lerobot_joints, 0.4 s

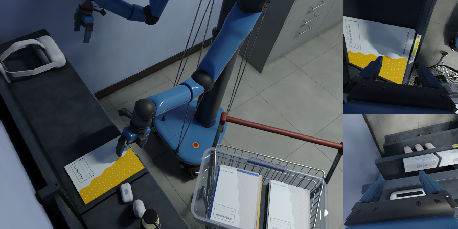R joints 25 15 109 8 -105 -21, 532 -391 1088, 34 0 -94, 0 100 0, 94. L joints 7 28 83 2 -92 83, 663 279 1064, 33 0 -94, -94 0 -33, 94. Torso joints 830. Camera 897 768 2095, -37 -42 -83, -81 59 6
{"right_j1.pos": 24.9, "right_j2.pos": 14.8, "right_j3.pos": 108.8, "right_j4.pos": 8.5, "right_j5.pos": -105.0, "right_j6.pos": -21.3, "right_grip.pos": 100, "left_j1.pos": 7.1, "left_j2.pos": 28.2, "left_j3.pos": 83.4, "left_j4.pos": 2.3, "left_j5.pos": -92.2, "left_j6.pos": 83.5, "left_grip.pos": 100, "t1.pos": 830.1}

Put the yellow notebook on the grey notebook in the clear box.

{"right_j1.pos": 24.9, "right_j2.pos": 14.8, "right_j3.pos": 108.9, "right_j4.pos": 8.4, "right_j5.pos": -105.0, "right_j6.pos": -21.3, "right_grip.pos": 100, "left_j1.pos": 6.8, "left_j2.pos": 28.4, "left_j3.pos": 77.4, "left_j4.pos": 1.7, "left_j5.pos": -87.7, "left_j6.pos": 83.5, "left_grip.pos": 100, "t1.pos": 830.1}
